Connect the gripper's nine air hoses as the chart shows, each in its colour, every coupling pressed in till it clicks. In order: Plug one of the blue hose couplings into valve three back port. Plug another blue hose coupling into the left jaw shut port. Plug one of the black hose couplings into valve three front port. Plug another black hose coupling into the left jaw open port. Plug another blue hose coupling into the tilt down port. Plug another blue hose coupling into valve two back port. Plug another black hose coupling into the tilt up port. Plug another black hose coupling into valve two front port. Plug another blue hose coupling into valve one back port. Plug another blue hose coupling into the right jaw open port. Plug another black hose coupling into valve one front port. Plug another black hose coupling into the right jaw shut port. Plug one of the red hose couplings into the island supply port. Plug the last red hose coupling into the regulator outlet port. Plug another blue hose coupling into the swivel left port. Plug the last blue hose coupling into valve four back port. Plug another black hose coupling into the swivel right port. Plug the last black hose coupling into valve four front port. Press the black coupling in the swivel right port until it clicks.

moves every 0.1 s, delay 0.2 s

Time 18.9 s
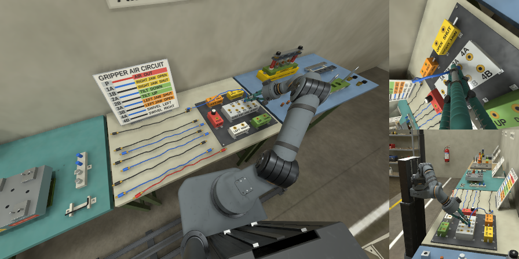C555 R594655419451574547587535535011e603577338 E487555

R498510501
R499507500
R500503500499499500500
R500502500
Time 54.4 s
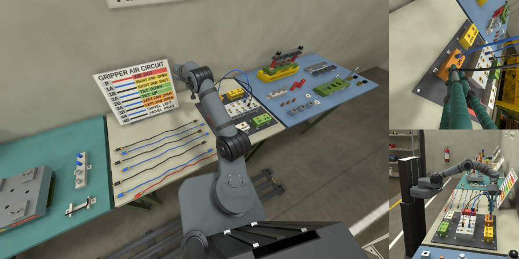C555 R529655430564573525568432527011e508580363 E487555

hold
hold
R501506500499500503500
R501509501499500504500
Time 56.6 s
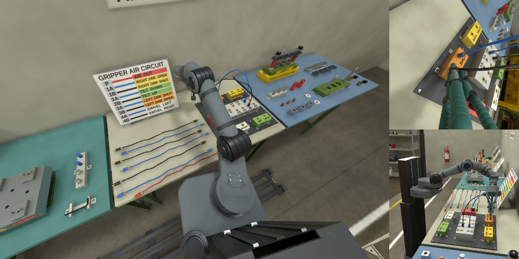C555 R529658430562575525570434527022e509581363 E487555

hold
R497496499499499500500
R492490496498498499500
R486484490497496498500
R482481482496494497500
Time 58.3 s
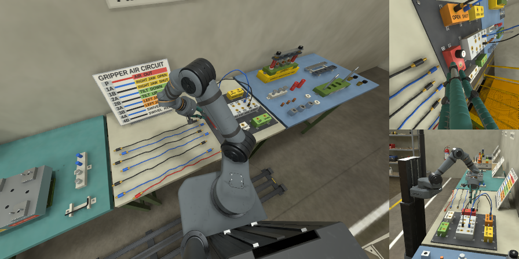C555 R518653378564571530539437567025e503559333 E487555

R495506446491491495500
R495506446492490495500
R494506447491490495500
R494505447491490494500
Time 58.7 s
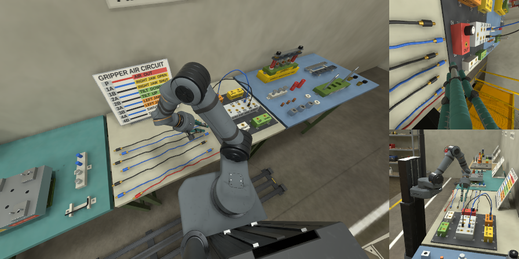C555 R516656355565569531523443579025e499556321 E487555

R494510451490489494500
R495517457489488493500
R497521470490489494500
R498522484491491495500
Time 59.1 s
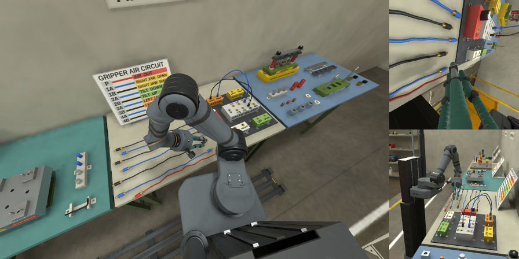C555 R513659333565567535504451587025e491556307 E487555

R499517494494495497500
R499509499497498499500e500506500
Re505501502
R501500500
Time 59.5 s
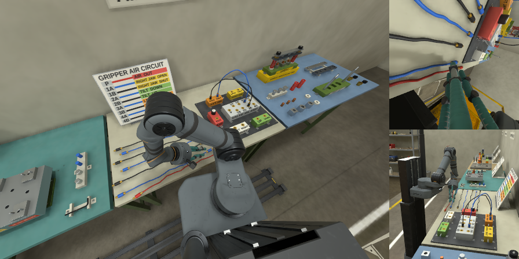C555 R512667324566566537488461591025e483562300 E487555

hold
hold
hold
R505503503500501500496
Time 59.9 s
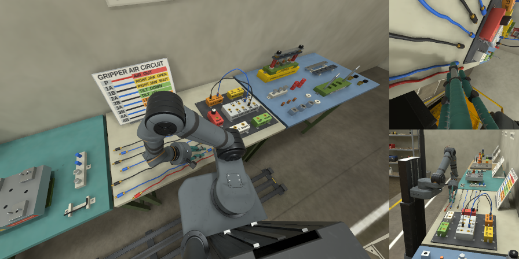C555 R512666324565567536487462592025e484562300 E487555

R511505506
R515508508499501501500
R516510508499501501500
R513510506
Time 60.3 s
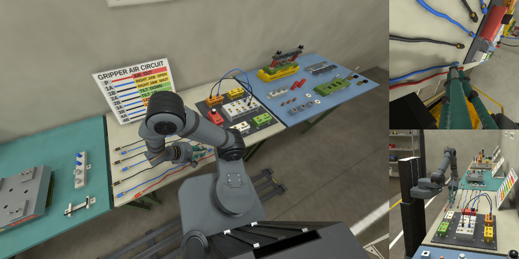C555 R515667326566566536488462592020e484562301 E487555

R508510504
R504508502
R502505501
hold
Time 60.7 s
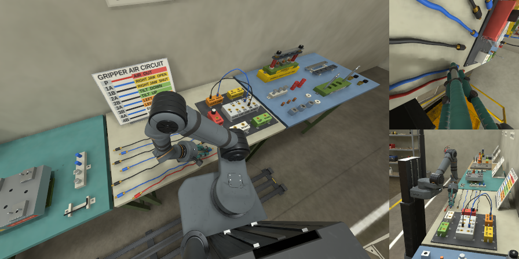C555 R520672328566567535489463592021e485565304 E487555

R500502500500501500480
hold
hold
hold
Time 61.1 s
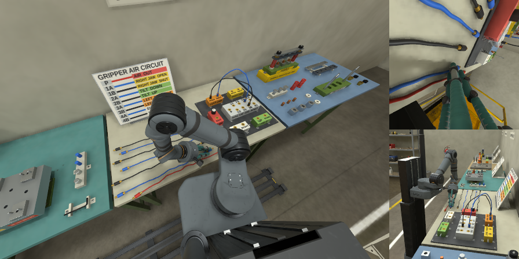C555 R520673329566567535490463592020e484566304 E487555

hold
hold
hold
hold
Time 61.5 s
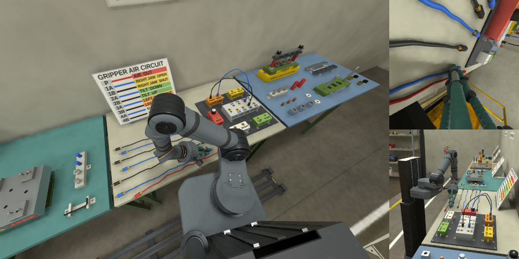C555 R520673329566567534490463592012e484566304 E487555

hold
hold
R505492503500501503500
R512484506500504506500
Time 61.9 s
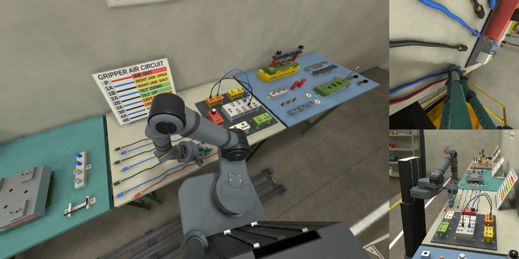C555 R520673329566567534490463592012e484566304 E487555

R524480509500507509500e554471514
R535479512500510510500e572471515
R544481513499512511500e582476512
R548484514498514512500e585478507
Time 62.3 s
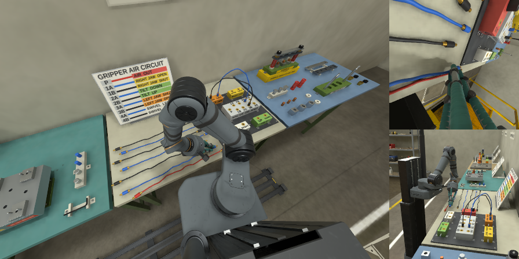C555 R528666331561574529501463593012e498557308 E487555

R549486515498514512500e582482499
R548486515498514512500e575487491
R549485515498514512500e566489488
R550485515498514512500e557490486
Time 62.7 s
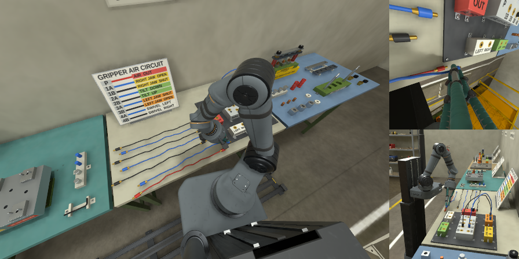C555 R548660337550585514527469591012e534548310 E487555

R550485515498515512500
R549485514498515511500
R549486514499514511500
R549486515499514512500
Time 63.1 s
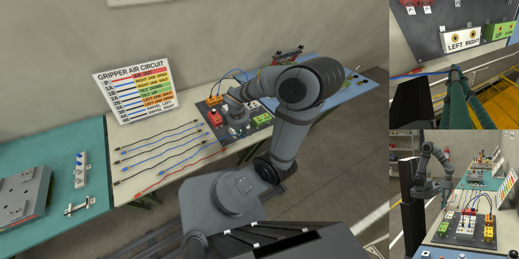C555 R567654343536593502548479585012e560544304 E487555

R549486516498514512500
R549487517499514512500
R548488518500514513500
R547488520502514514500
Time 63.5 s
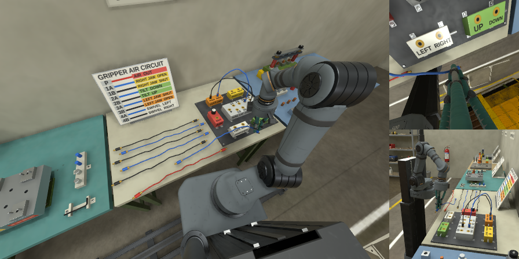C555 R590647350513599493571496571012e574544304 E487555

R546490524504513515500
R544493527507513516500
R537496532512513517500
R528500535516512517500
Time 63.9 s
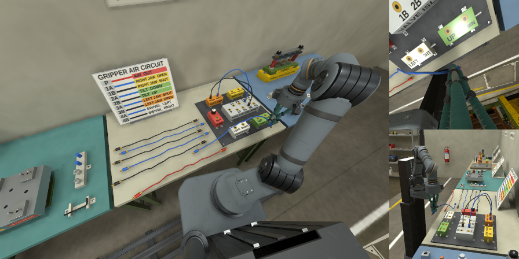C555 R607642358492600495582510557012e589550312 E487555

R519503536519510516500
R511506537521509515500
R504511536519510515500
R499516532516510515500
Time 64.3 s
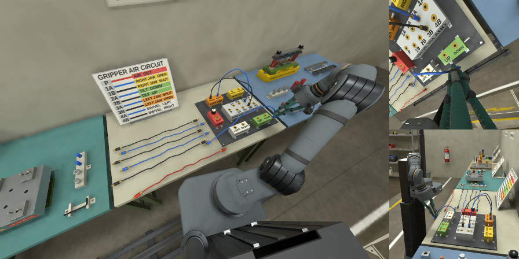C555 R621642372468593518587521545012e607560315 E487555

R494518524511509512500
R492517515505507509500
R492510508502503505500
hold
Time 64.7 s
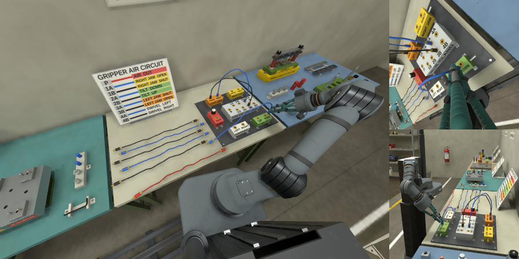C555 R622647385454577544587530539012e616569315 E487555

hold
hold
hold
hold
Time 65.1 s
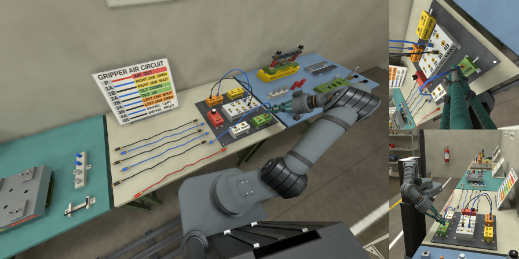C555 R620649387452574546587533537012e617571316 E487555

hold
hold
R498500500
hold
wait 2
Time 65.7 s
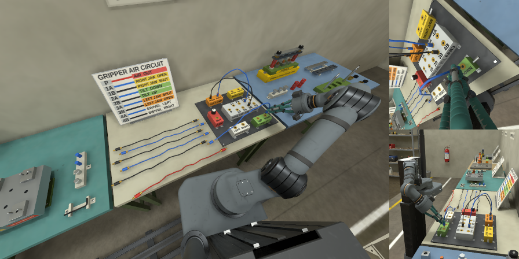C555 R620650387452574546587533537012e617570316 E487555

hold
hold
R502502500500500501500
R504504499
R503506499
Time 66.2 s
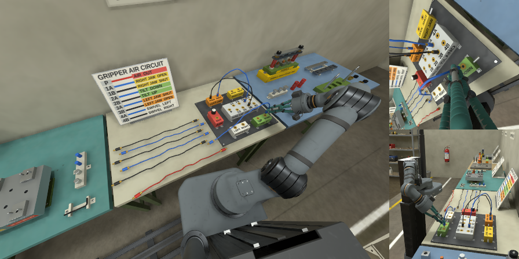C555 R620650387452575546587533537012e617570316 E487555

R501506500
R500506500
R500506500
R500507500
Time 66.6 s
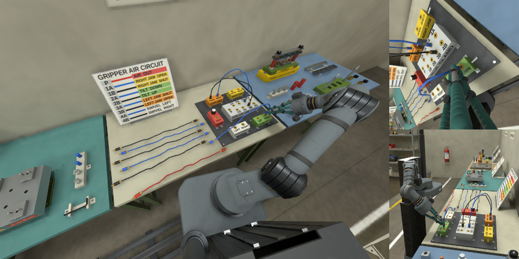C555 R621652387451574546586534537012e618572316 E487555

R500508500
R500507500500500500500
hold
hold
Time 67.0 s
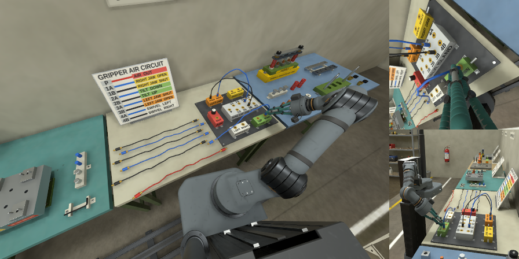C555 R621654388451574547586534537012e619573317 E487555

R499506500
R499509501499500500500
R499512501
R499515501
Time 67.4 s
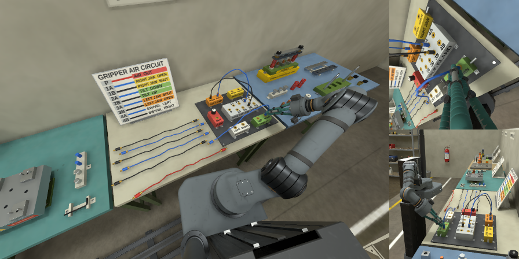C555 R621655387451573547586534537012e619574317 E487555

hold
hold
R499506500
R499502500
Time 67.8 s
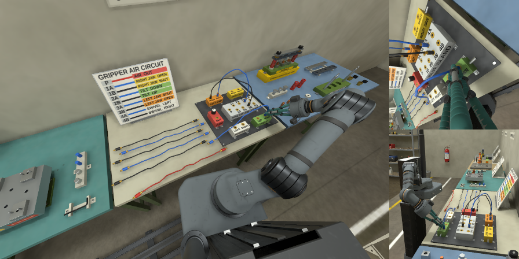C555 R621656388451573548586534537012e620575318 E487555

R500500500499500500500
R500499500
R499499500500500500500
hold
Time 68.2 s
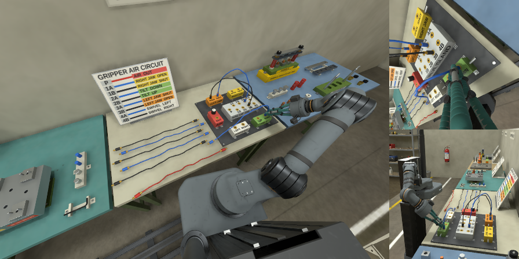C555 R621656387451573547586534537012e620574317 E487555

hold
R500499500500500500513
hold
hold
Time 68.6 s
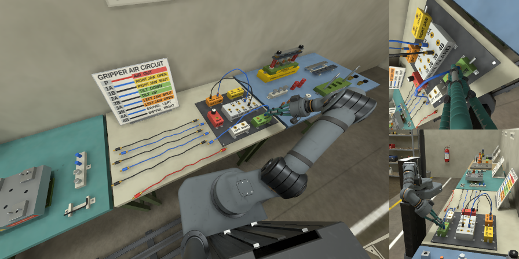C555 R621656387451574547587534537012e619574317 E487555

R500500499
hold
hold
R502497498499499501500
